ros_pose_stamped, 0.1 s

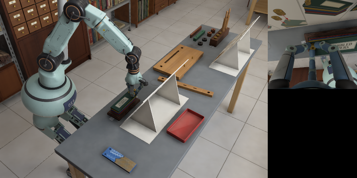R 438 57 73, 0 0 -100, -81 -58 0, 12, tips 0 -13 146, 13 7 146, -13 7 146. Base. Camera 812 -952 1004, -27 72 -64, 94 34 -1
pose: {position: {x: 0.4378, y: 0.0573, z: 0.0734}, orientation: {x: -0.889, y: 0.457, z: -0.001, w: 0.001}}
gripper: {position: 0.0120}
thumb: {thumb_x: 0.0000, thumb_y: -0.0129, thumb_z: 0.1459}
index: {index_x: 0.0132, index_y: 0.0071, index_z: 0.1457}
middle: {middle_x: -0.0125, middle_y: 0.0066, middle_z: 0.1455}
base: {forward: 0.0000, left: 0.0000, turn_left: 0.000}

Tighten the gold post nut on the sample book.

pose: {position: {x: 0.4371, y: 0.0567, z: 0.0745}, orientation: {x: -0.817, y: 0.577, z: -0.001, w: 0.001}}
gripper: {position: 0.0000}
thumb: {thumb_x: 0.0000, thumb_y: -0.0058, thumb_z: 0.1421}
index: {index_x: 0.0006, index_y: 0.0028, index_z: 0.1398}
middle: {middle_x: -0.0037, middle_y: 0.0023, middle_z: 0.1412}
base: {forward: -0.0003, left: -0.0001, turn_left: 0.000}
